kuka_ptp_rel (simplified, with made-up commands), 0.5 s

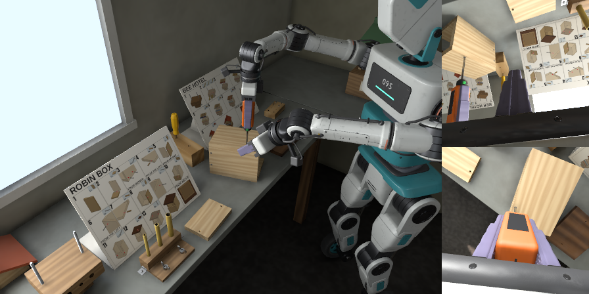R joints 104 19 -94 61 -79 97 63, 575 -135 282, 1 0 -100, -36 -93 0, 42. L joints 111 31 -112 72 133 -45 -32, 656 68 315, 37 -60 -71, 85 52 0, 0. Torso joints 400. Base. Camera 923 884 985, -19 -77 -61, -97 24 -1

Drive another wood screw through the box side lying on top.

R: PTP_REL {A1 -0.06, A2 0.01, A3 -0.02, A4 0.02, A5 -0.03, A6 -0.06, A7 0.01}
R: GRIP(32.0)
